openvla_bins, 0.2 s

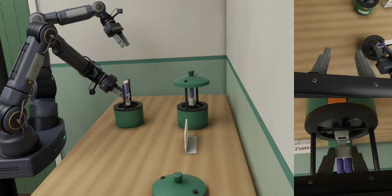R -104 -13 1473, 82 57 3, 16 -28 95, 31. L -116 -279 1603, 59 81 0, -39 28 -88, 46. Camera 526, -8 -96 -27

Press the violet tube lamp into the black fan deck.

128 129 128 128 128 128 0 128 128 128 128 128 128 108
